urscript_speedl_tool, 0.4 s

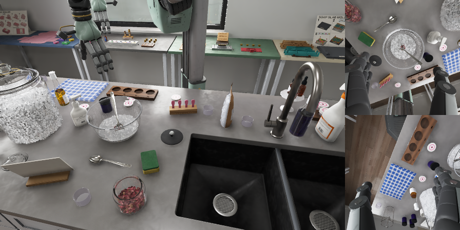R -385 302 1177, 0 100 0, 30 0 -95, 126, tips 0 -75 145, 23 74 147, 0 74 147, -23 74 147. L -299 301 717, -3 100 1, -74 -2 67, 126, tips 0 76 145, 23 -74 147, 0 -74 147, -23 -74 147. Base. Camera 1597, -2 62 79, 100 3 0

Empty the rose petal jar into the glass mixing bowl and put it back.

speedl(in_tool([0.001, 0.002, 0.000, 0.00, 0.00, 0.00]), a=5) # right
rq_move(0) # right
set_thumb([0.000, 0.000, 0.000]) # right
set_index([0.000, 0.000, 0.000]) # right
set_middle([0.000, 0.000, 0.000]) # right
set_ring([0.000, 0.000, 0.000]) # right
speedl(in_tool([0.170, -0.141, 0.104, -0.35, 0.39, -0.09]), a=5) # left
rq_move(0) # left
set_thumb([0.000, 0.000, 0.000]) # left
set_index([0.000, 0.000, 0.000]) # left
set_middle([0.000, 0.000, 0.000]) # left
set_ring([0.000, 0.000, 0.000]) # left
set_base([0.000, 0.000, 0.000])
